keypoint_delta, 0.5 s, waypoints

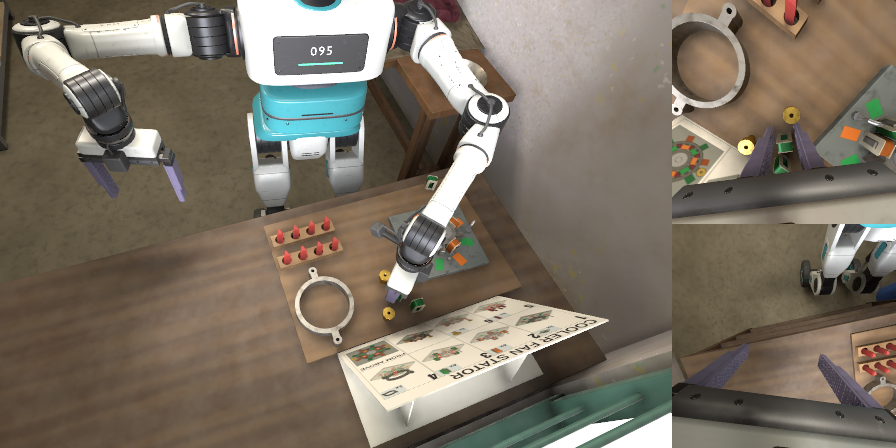R -340 706 488, 0 100 0, 100 0 -1, 128. L 202 866 353, 0 100 1, 43 -1 90, 36. Base. Camera 900, 6 85 52, 100 -8 0

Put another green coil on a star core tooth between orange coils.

R501499500 L500493500485500468516500532 B499500500
